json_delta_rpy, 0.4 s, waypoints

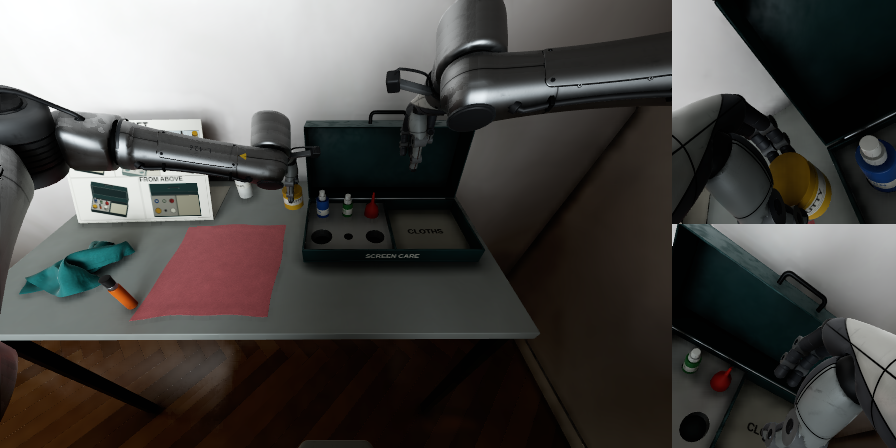R 620 -157 279, 0 0 -100, 100 -9 0, 49, tips 13 18 134, 26 83 135, 7 83 135, -11 43 71. L 727 125 124, 1 0 -100, -99 -13 -1, 49, tips 12 -10 134, 26 -75 135, 7 -75 136, -11 -47 60. Base. Head 0 42. Camera 140 0 523, 74 0 -67, 0 -100 0

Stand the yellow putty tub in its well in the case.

{"right": {"position": {"x": -0.1, "y": 0.1, "z": 0.2}, "rotation": {"roll": 0.0, "pitch": -0.1, "yaw": 0.0}, "thumb": {"thumb_x": -0.2, "thumb_y": -0.7, "thumb_z": 0.0}, "index": {"index_x": 0.0, "index_y": -0.8, "index_z": 0.0}, "middle": {"middle_x": 0.0, "middle_y": -0.8, "middle_z": 0.0}, "ring": {"ring_x": 0.0, "ring_y": 0.6, "ring_z": -0.4}}, "left": {"position": {"x": -92.4, "y": -69.6, "z": -6.3}, "rotation": {"roll": -0.1, "pitch": 0.7, "yaw": -4.5}, "grip": 0.33, "thumb": {"thumb_x": 1.1, "thumb_y": -17.2, "thumb_z": -1.1}, "index": {"index_x": -1.0, "index_y": 7.7, "index_z": -1.1}, "middle": {"middle_x": -0.3, "middle_y": 8.8, "middle_z": -2.6}, "ring": {"ring_x": 0.0, "ring_y": 0.6, "ring_z": -0.1}}, "base": {"forward": 0.1, "left": -0.1, "turn_left": 0.0}, "head": {"pan": 0.0, "tilt": -0.2}}
